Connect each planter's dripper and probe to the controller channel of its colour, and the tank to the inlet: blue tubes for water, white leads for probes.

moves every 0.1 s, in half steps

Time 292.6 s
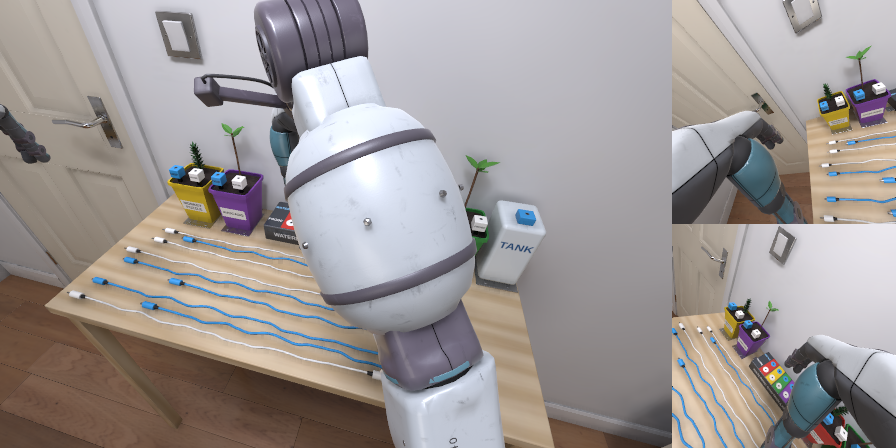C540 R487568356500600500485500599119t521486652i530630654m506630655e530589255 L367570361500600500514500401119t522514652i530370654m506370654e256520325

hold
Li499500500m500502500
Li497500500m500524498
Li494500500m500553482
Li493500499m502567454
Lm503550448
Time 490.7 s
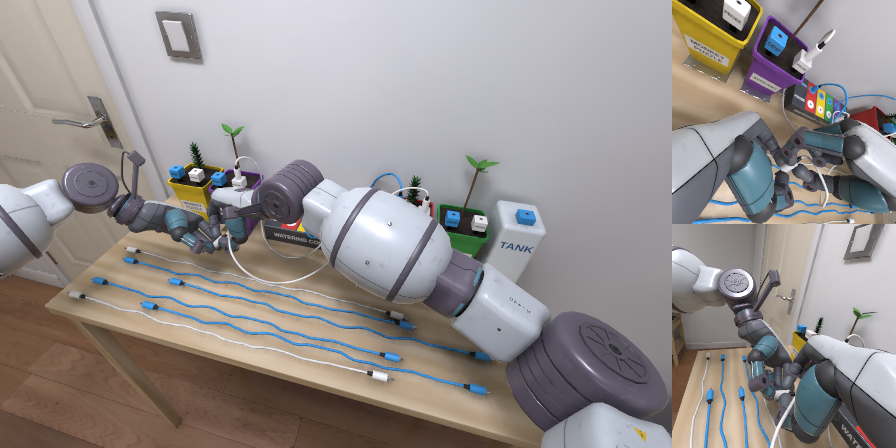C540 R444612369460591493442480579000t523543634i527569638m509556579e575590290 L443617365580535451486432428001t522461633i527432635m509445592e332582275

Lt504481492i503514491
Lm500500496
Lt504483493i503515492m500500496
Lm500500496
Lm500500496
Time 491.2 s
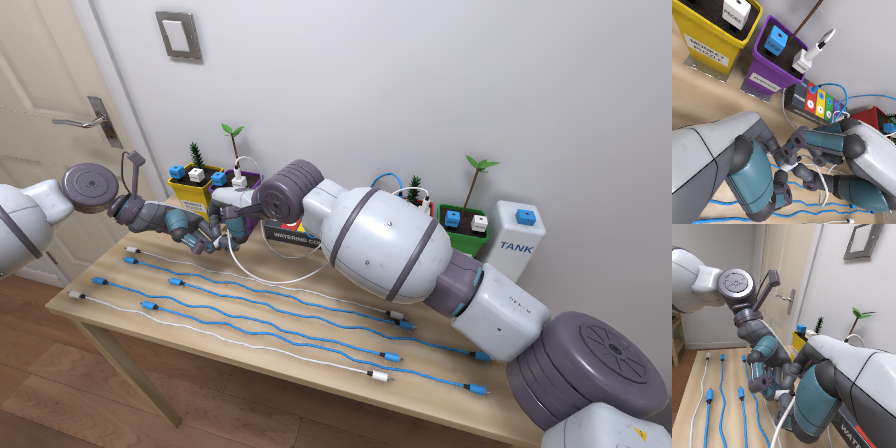C540 R444612369460591493442480579000t523543634i527569638m509556579e575590290 L443617365580535451486432428000t521458632i528433635m509446585e332581275

Lm500500496
Rt503517491i504484488m500499503
R496500498t502502498i501501495m500498509 Lt505483492m500500496
Rt501493499i499511497m500499509
R497498500t501491500i499513498m500500509
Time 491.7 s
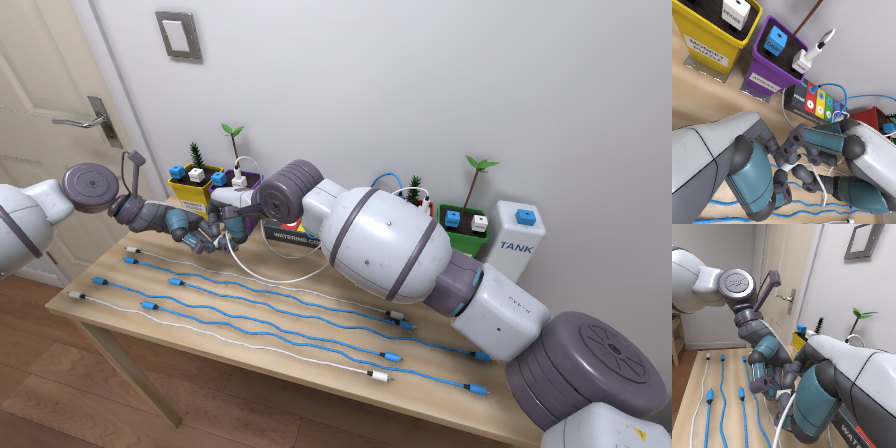C540 R444612369459591493442480579003t524541633i527575635m509554586e575590290 L443617365580535451486432428000t522457632i528433635m509446580e332582275

R501498502t500490500i498512500m500501510 Lm500498498
R502498503t500495500i499504500m499501510
R505496504t500499500m499502509
R506496505
R506496505
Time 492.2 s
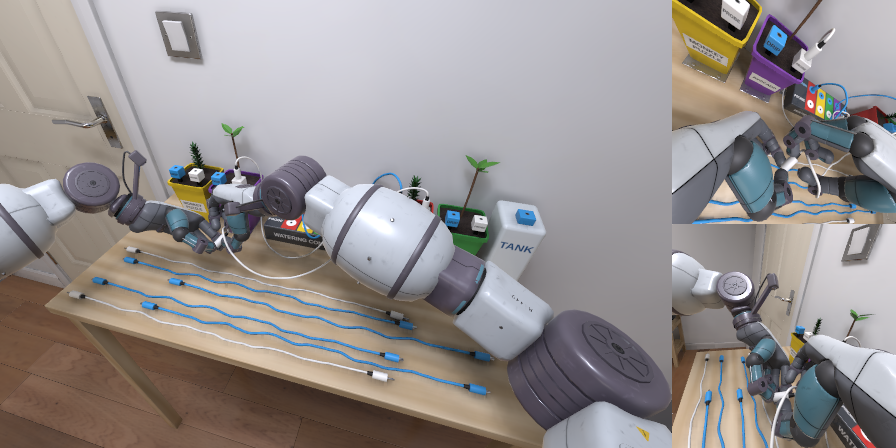C540 R445610370459591493442480579014t524534633i526582635m508555597e575589290 L443617365580535451486431429000t523457632i528433635m509444578e332582275

R505496506
hold
hold
Rm500500498 Lt503489495i502511493
Lt503493497i501507496m500500499
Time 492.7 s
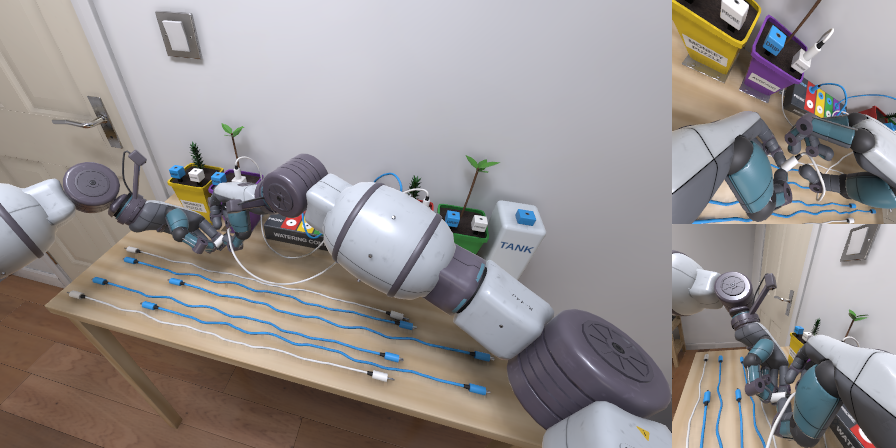C540 R445610371459591493442480579014t524534633i526582635m508555597e575589290 L443617365580535451486432428000t522457632i528433635m509444578e332582275

Rm500499497 Lt503494498i501506497
Rm500499497
Lm500500501
Rm500500498
hold
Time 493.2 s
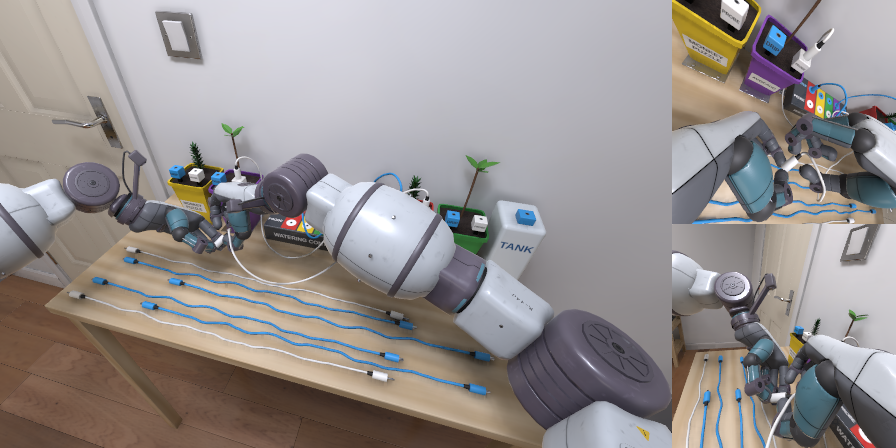C540 R445610371459591493442480579014t524534633i526582635m508555593e575589290 L443617365580535451486432428000t522458632i527433635m509444578e332582275

hold
R503502500495498504500
R503504500489496509500
R504506502481492515500
R502506503478490517500
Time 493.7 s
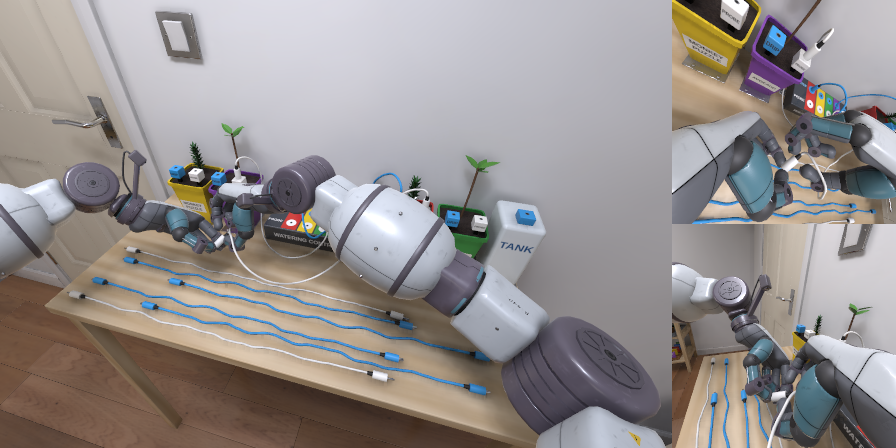C540 R446610371454587483440483578014t524534633i526582635m508555593e575592290 L443617365580535451486432428000t522458632i527433635m509444578e332582275

R502508503475490520500
R501508502475488520500e480532500
R504510502475488520500e477534500
R504508502476490518500
R501510502479492516500
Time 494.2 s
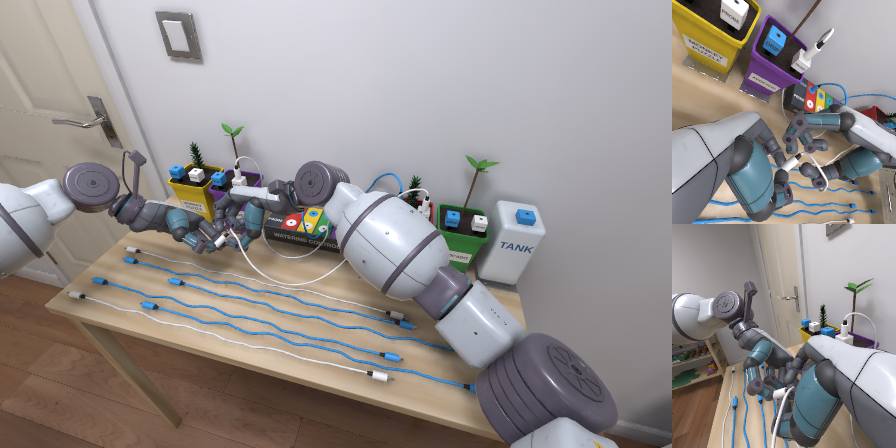C540 R446612370443573461435489575014t524534633i526582635m508555593e569601290 L443617365580535451486432428000t522458632i527433635m509444578e332582275

R501506502484494512500
R500504500491496507500
R500500500
hold
hold
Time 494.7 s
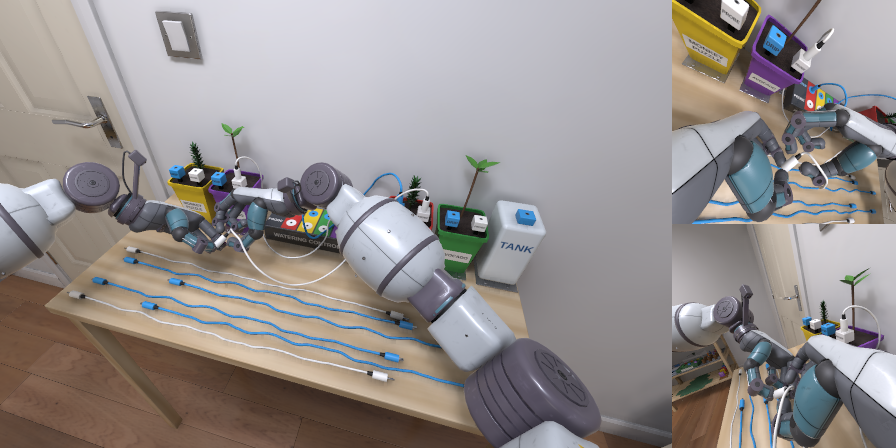C540 R446612370441568456434491574014t524534633i526582635m508555593e566605290 L443617365580535451486432428000t522458632i527433635m509444578e332582275

hold
hold
R499506498496502508500t500503500i500497500
R495510496489506516500t500505500i500496500
R492516493486508521500i500495500
R492510493486508521500i501495500
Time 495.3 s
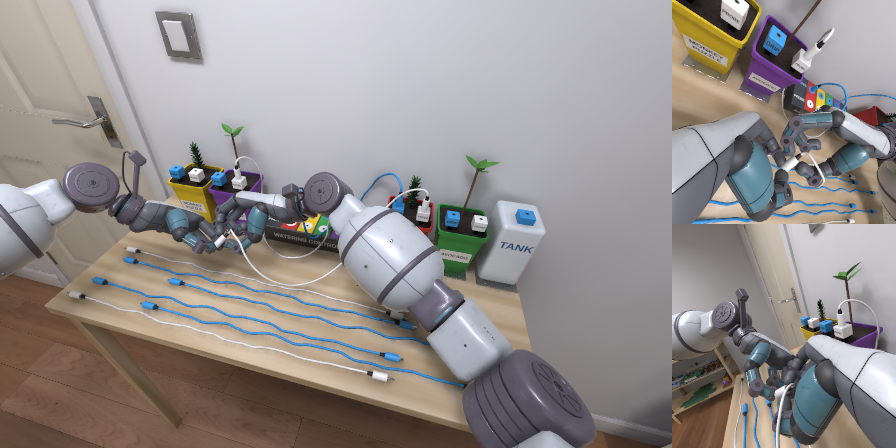C540 R445613369434560454437489577008t524538633i526579635m508555593e566611288 L443617365580535451486432428000t522458632i527433635m509444578e332582275

R496510495491504515500i501495500
R497502500t500501500i501495500
Rt500502500i499500500
Rt500503500i499501500
Rt500504500
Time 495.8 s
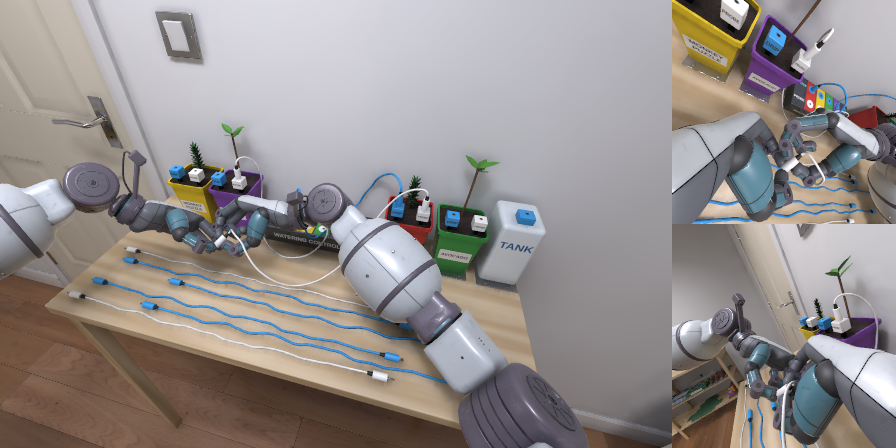C540 R444614369430554453439488578004t524541633i527575635m508555593e566615286 L443617365580535451486432428000t522458632i527433635m509444578e332582275

Rt500504500i500501500
Rt500504500
Rt501503498i501496498
Rt501511494i502487494m501500497
Rt503518490i504481490m501499496
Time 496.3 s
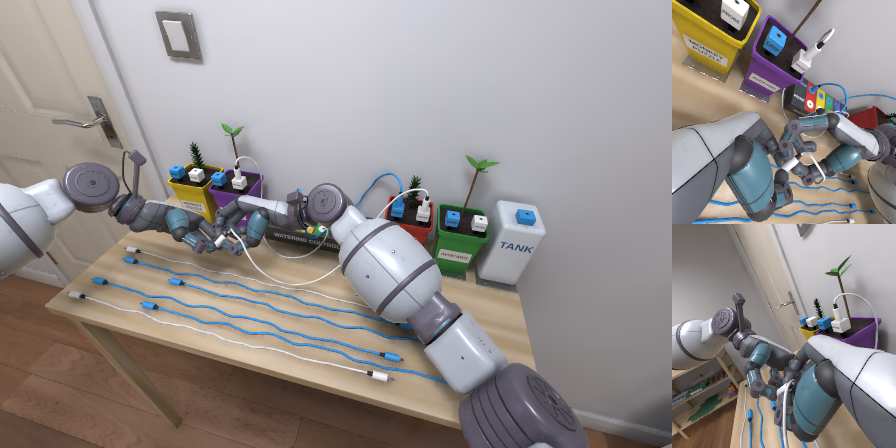C540 R444614369430554453439488579000t524545633i527574634m508555592e566615286 L443617365580535451486432428000t523458632i527433635m509444578e332582275

R500500500t503519489i504481490
Rt503520489i502482490m500500496
Rt503521488i499482489m500500496 Lt501494498i501504498
Rt504522487i504480489m500500496 Lt500499499i500501499
Rt504523487m500500496 L500500497t500501500i500499500
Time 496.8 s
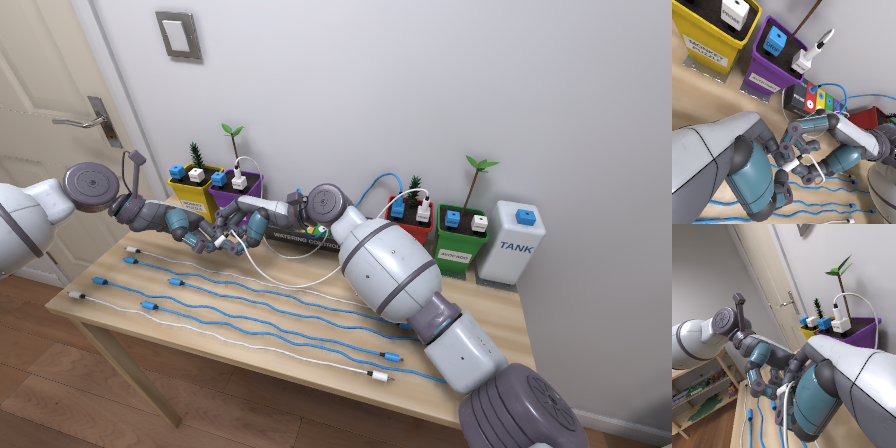C540 R444614368430554453439488578000t523545633i527572634m509554586e566615286 L443617365580535451486432428000t522458633i528432635m509444578e332582275

Rm500500496 L498502497
Ri504479488m500500496 L496502495t500502500
L494502495i500499499
Rm500501497 L485504491t500505500i499497499
L471504489t501507500i499489499m500501505
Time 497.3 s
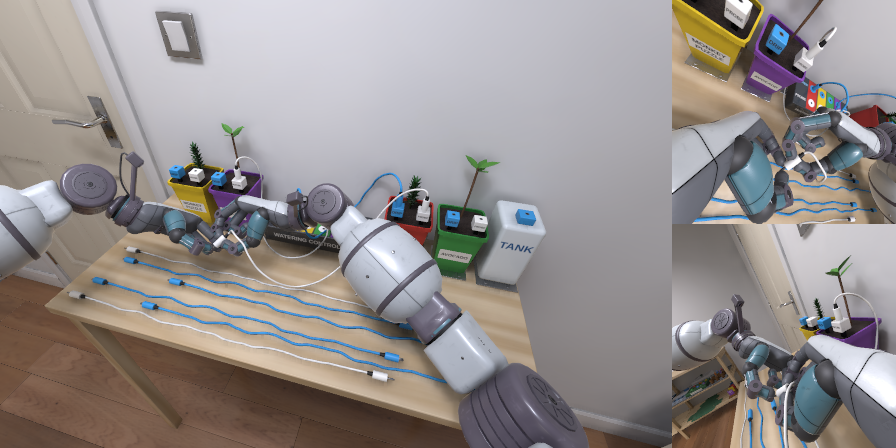C540 R444614369430554453439488579000t523545633i528572635m509554581e566615286 L442617364580535451486432428003t522461632i527430635m509444578e331581274

L459504489t501508501i498487500m500502509
L451502492t502504501i499490501m500502509
L454500496t501501501i499496501m500501509
L473498498t501498500
Lm500499504
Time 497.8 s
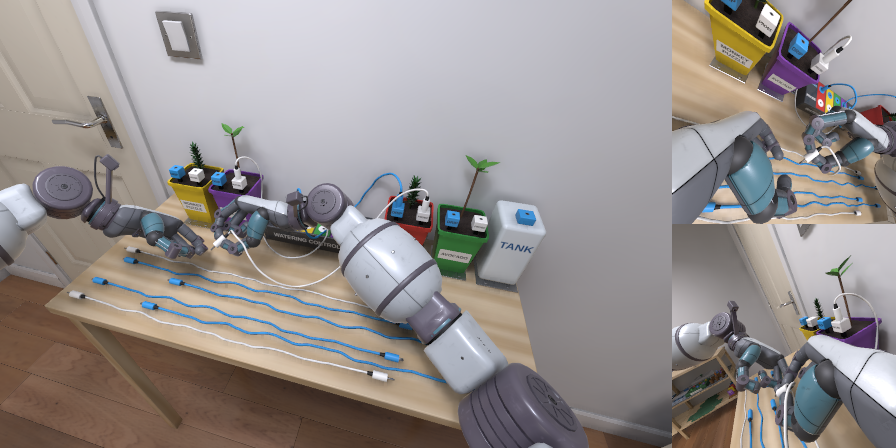C540 R444614369430554453439488579000t523545633i528572635m509555579e566615286 L432618362580535451486432428014t524467633i526418635m509446591e328580268

hold
L501500502
Lt500501500i500499500
R506498505504500495500 L496496501508506504500t500505500i500496500
R515494516510498487500 L492490503517512509500t500508500i499492500e501486504
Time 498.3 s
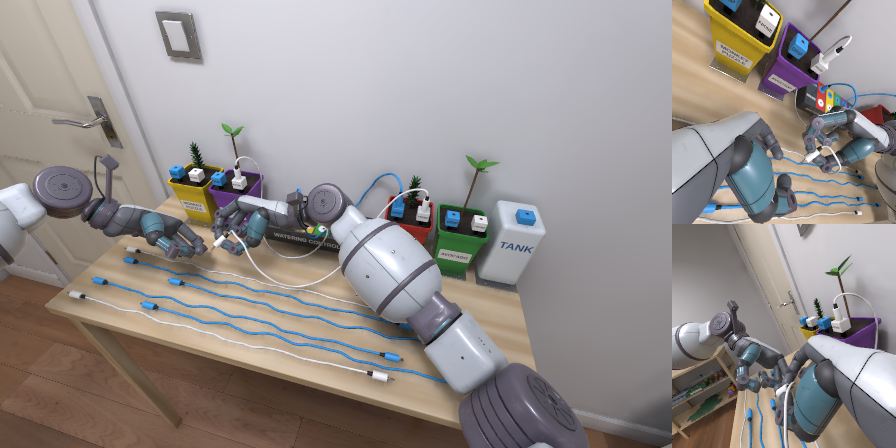C540 R444615369430555454439488578000t523545633i528572635m509555579e566614286 L431618362579536451486433427015t524467633i526417635m509445592e328580268

R525488526518498481500 L486482505528518513500t500510502i499490501e501482504
R532486531523498474500 L482476506536524517500t498510506i498490506e499490498
R535484536526498472500 L479474506542528518500t497507506i498493506e499492498
R535486536527496469500 L479474506543530520500t499504504
R535488536527496469500 L479476506543528520500t500502502
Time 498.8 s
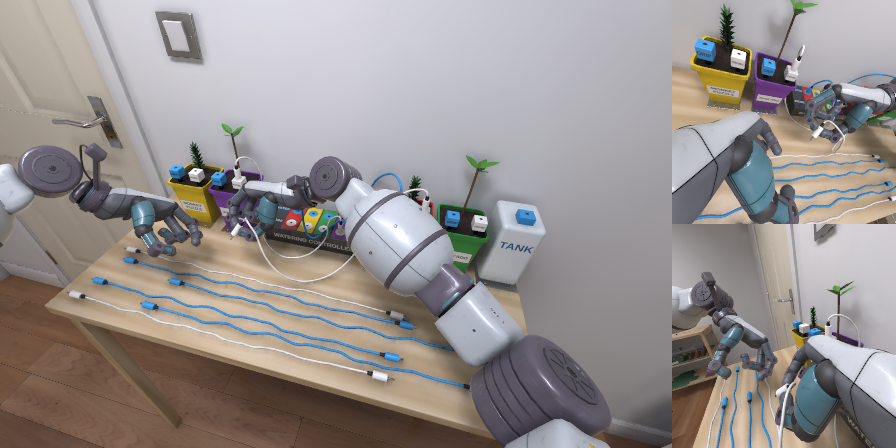C540 R453612377445576465435487575000t523545633i528572635m509555579e568601290 L426613364562562452477456413035t522480639i523404641m509445592e327577268

R535484536527496469500e507432515 L481476505543528520500
R535486536527498469500 L480476503543528520500
R535486536528498471500 L480474503543528520500
R534488534528496471500 L480476503543528520500
R535488536527496469500 L481478502543528520500
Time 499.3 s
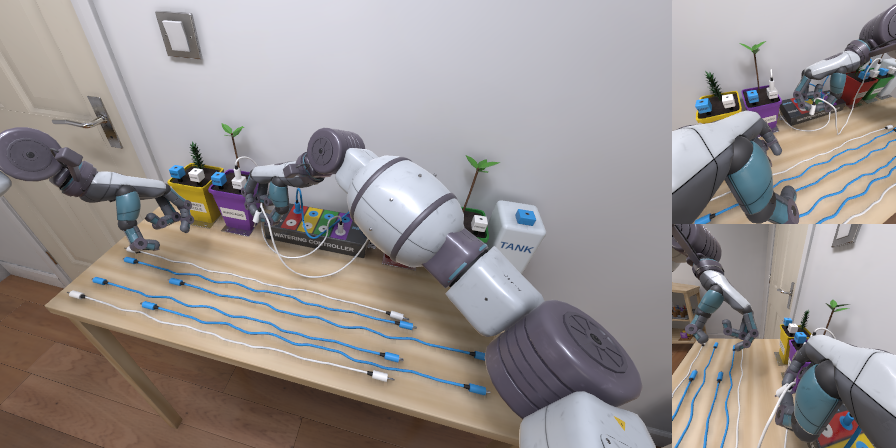C540 R463610387468593484429488570000t523545634i528572635m509555579e569587293 L420608366538587468460485410036t523480640i523404642m509445592e325574265

R534488537527496469500 L481478502543530520500
R533490535527496469500 L480478500543530520500
R534496537528496471500 L478480502542528521500
R535504539525498470500e500460503 L477482500542528521500
R533526543522498476500 L480480500543528520500
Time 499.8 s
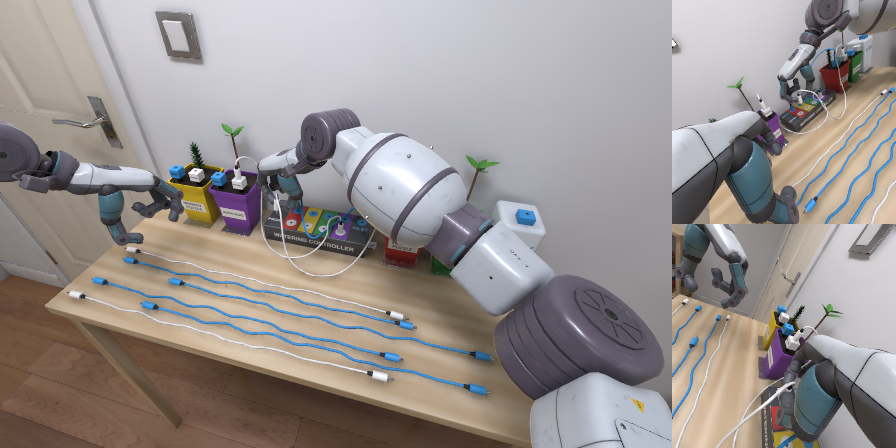C540 R473609397494600505424492565000t523545634i528572635m509555579e569576294 L414604367517599497438508422036t523480640i523404642m509445592e322572259

R527548545516498482500 L477480500542528518500
R518562536510498490500 L480484500537524515500
R509552528 L486490501528518513500
R505532516 L491494502516512508500
R502514506
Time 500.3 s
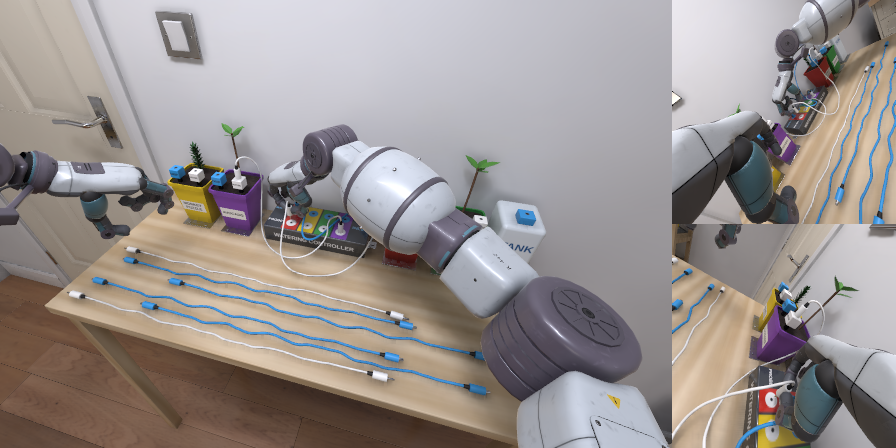C540 R477620406502599513423494563000t523545633i528572635m509555579e565580295 L409600368506597523423519439036t523480640i523404642m509445592e319570252

hold
L502500499500500500500
R500500500
R500502500
R501510502501500502500
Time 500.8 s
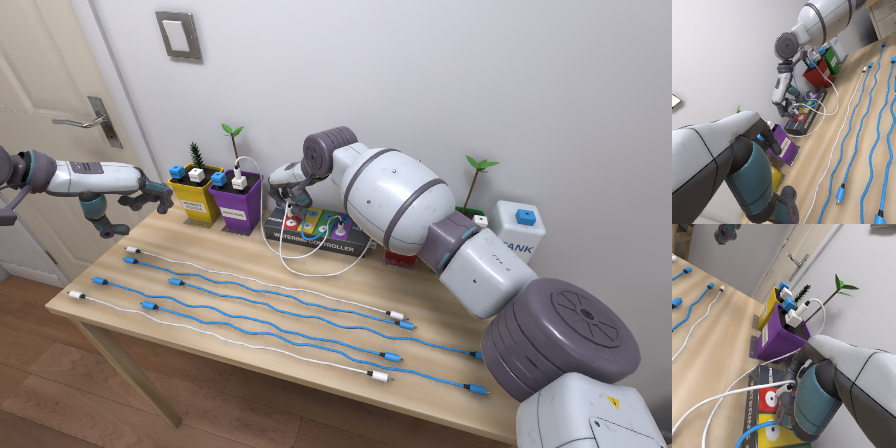C540 R477620406502599513423493563000t523545633i528572635m509555579e565580295 L409600368506597524423520439036t523480640i523404642m509445592e319570252

R501518502501500504500
R501520502 L500502500
R500518500
R500518500
R500520500e502504499
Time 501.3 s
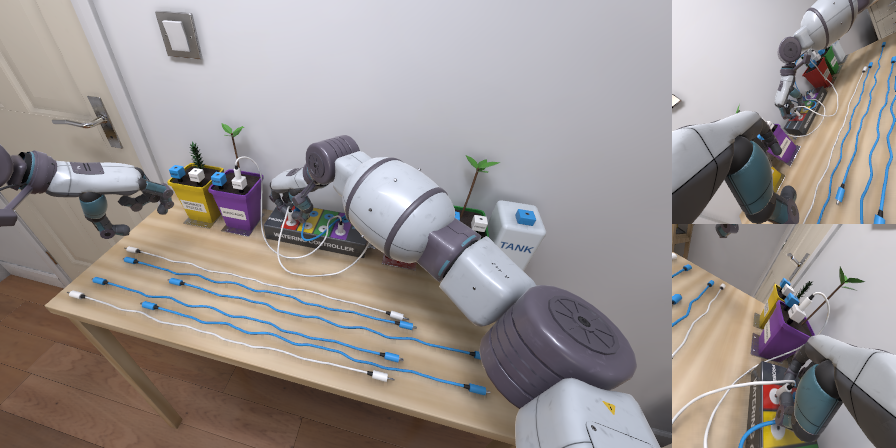C540 R477624406500599514423492563000t523545633i528572635m509555579e566583295 L409600368506597524423520439036t523480640i523404642m509445592e319570252

R498522501
R500528503
R500530503
R500534503
R498540501
